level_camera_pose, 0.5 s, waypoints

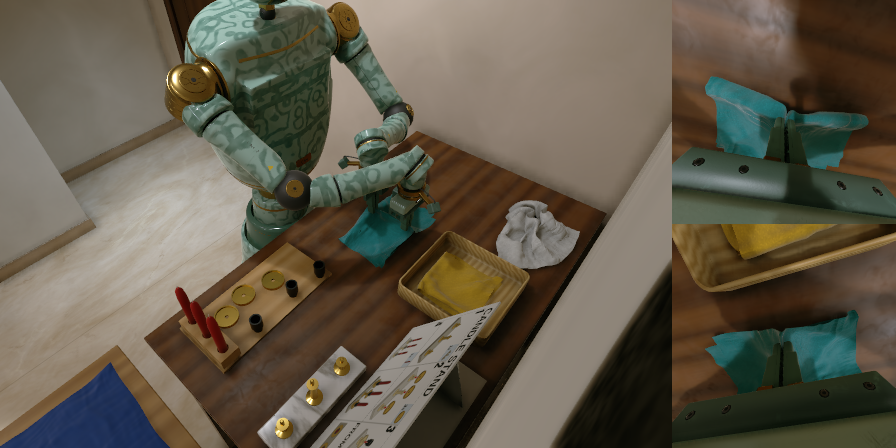R 172 832 796, 0 100 2, -68 2 -73, 2. L 86 832 866, 6 100 -4, 67 -1 74, 2. Base. Camera 897, -2 72 69, 100 2 0
R543708449500600502432502427002 L522708467506600496567499574002 B500500500

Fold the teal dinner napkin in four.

R543698449500600502432502427003 L522698466507600495567499574002
